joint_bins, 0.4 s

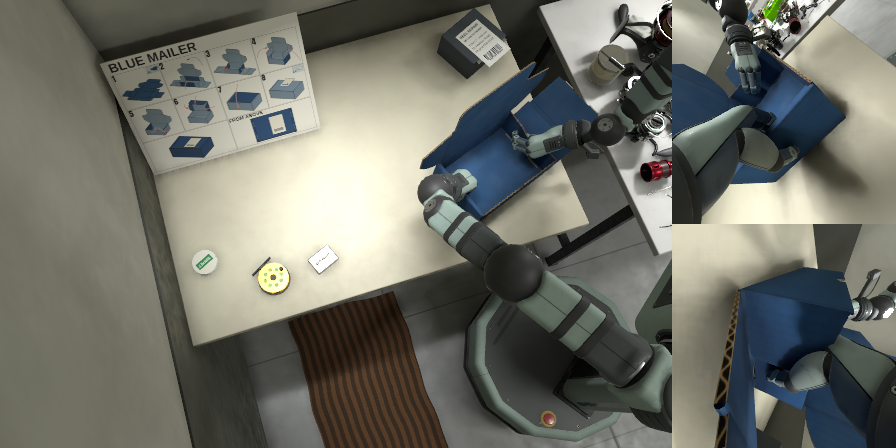R joints 104 31 0 114 -52 32 -145, 486 -212 37, 71 -19 -68, 26 97 0, 0, tips 14 29 105, 16 40 105, 4 39 102, -10 38 100. L joints 99 0 22 63 -20 -41 -87, 522 -3 42, 0 0 -100, 24 97 0, 17, tips 13 -31 102, 18 -60 105, 3 -61 105, -11 -62 102. Torso joints 758. Base. Camera 478 509 1291, 18 -22 -96, -80 -60 -1

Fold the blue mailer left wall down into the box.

128 129 128 128 127 128 127 0 128 128 128 128 128 128 128 128 128 128 128 128 129 128 129 129 127 128 128 0 129 124 125 128 131 126 129 131 127 128 131 128 128 128 128 128
